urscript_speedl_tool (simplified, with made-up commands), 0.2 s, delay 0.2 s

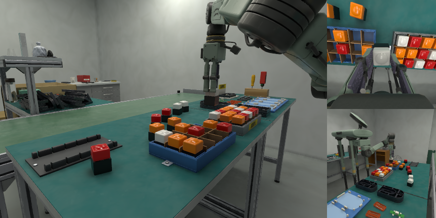R 180 61 682, 0 100 2, 59 -1 80, 38. Base. Camera 241, 0 21 98, 100 0 0

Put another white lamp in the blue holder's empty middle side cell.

speedl(in_tool([-0.098, -0.211, -0.001, 0.00, 0.01, 0.07]), a=5)
rq_move(254)
set_base([0.000, 0.000, 0.00])
